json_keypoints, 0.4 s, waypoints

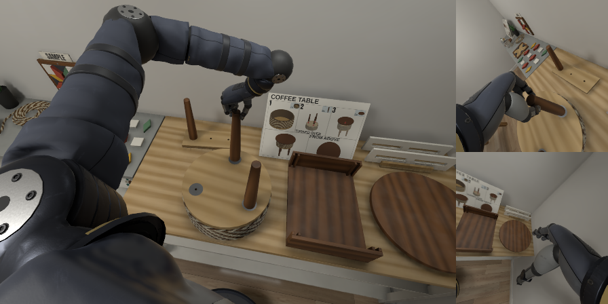R 442 -303 1450, 0 0 -100, 100 0 0, 96, tips 15 -12 123, 21 106 124, 4 106 125, -13 107 122, -28 104 102. L 542 342 1175, 0 0 -100, 24 -97 0, 12, tips 15 -26 124, 16 -61 126, 7 -45 63, -10 -43 56, -22 -42 51. Base. Head 37 52. Camera 111 46 1643, 49 37 -78, 60 -80 0
{"right": {"points": [442.5, -302.8, 1570.4, 384.4, -302.8, 1450.4, 500.4, -302.8, 1450.3], "thumb": [14.9, -12.1, 123.1], "index": [21.1, 105.6, 124.2], "middle": [4.0, 106.3, 125.3], "ring": [-12.5, 106.7, 121.6], "little": [-28.1, 104.4, 102.2]}, "left": {"points": [542.4, 342.1, 1294.8, 546.1, 326.6, 1174.8, 538.4, 357.6, 1174.8], "thumb": [15.1, -26.0, 124.1], "index": [15.7, -61.2, 125.8], "middle": [6.5, -44.8, 62.7], "ring": [-9.8, -43.0, 56.0], "little": [-21.8, -42.3, 50.8]}, "base": [0.0, 0.0, 0.000], "head": [0.648, 0.901]}

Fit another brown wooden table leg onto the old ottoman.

{"right": {"points": [442.3, -302.9, 1570.4, 384.2, -302.9, 1450.4, 500.2, -302.9, 1450.4], "thumb": [14.9, -12.0, 123.1]}, "left": {"points": [541.8, 341.4, 1291.7, 544.0, 331.7, 1171.7, 539.2, 351.1, 1171.7], "thumb": [19.2, -60.2, 110.1], "index": [22.1, -26.5, 107.8], "ring": [-10.0, -42.4, 55.9], "little": [-21.3, -41.9, 51.1]}, "head": [0.647, 0.901]}
